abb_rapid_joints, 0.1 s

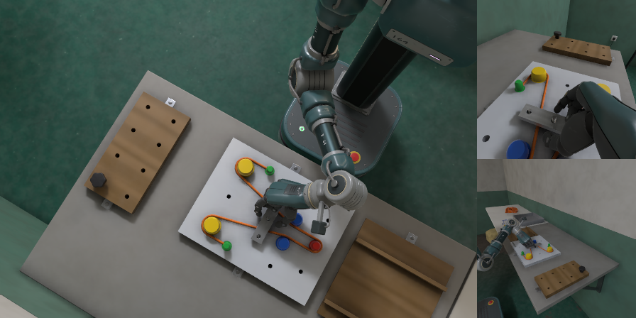R joints 18 -1 -36 101 -42 -110 117, 528 -69 39, 52 -1 -85, 2 -100 3, 22, tips 16 21 124, 15 73 125, 7 44 69, -10 41 60, -22 40 55. Torso joints 692. Base. Camera 622 -97 1184, -16 -9 -98, -50 87 0
MoveAbsJ [17.7,-0.9,-36.0,101.2,-42.0,-110.1,116.9], vmax, fine, tool0;
g_MoveTo 22.2;
Set_thumb [15.8,21.2,124.2];
Set_index [15.0,73.1,125.4];
Set_middle [6.8,43.8,68.8];
Set_ring [-10.3,41.3,60.2];
Set_little [-21.6,39.9,54.6];
Set_torso [692.0];
Set_base [0.0,0.0,0.0];

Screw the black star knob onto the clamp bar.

g_MoveTo 22.7;
Set_thumb [15.5,20.8,124.2];
Set_index [14.9,72.7,125.4];
Set_middle [5.8,43.8,73.1];
Set_ring [-10.4,40.3,65.2];
Set_little [-20.6,37.8,57.6];
Set_base [0.0,-0.1,0.0];
